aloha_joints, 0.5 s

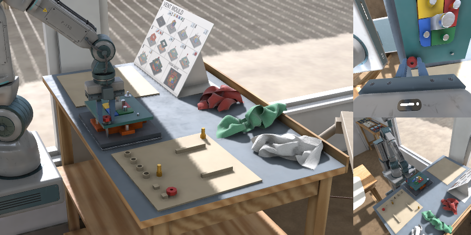R joints 28 -7 19 137 2 50 -97, 340 -39 938, 0 -1 -100, 100 -6 0, 26. Torso joints 427. Base. Camera -124 -1539 1674, 38 82 -43, 91 -42 0
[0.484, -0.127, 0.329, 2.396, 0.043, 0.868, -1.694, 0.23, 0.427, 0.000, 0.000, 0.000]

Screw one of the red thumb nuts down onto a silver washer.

[0.646, -0.138, 0.480, 2.399, 0.077, 0.862, -0.633, 0.00, 0.428, 0.000, 0.000, 0.000]
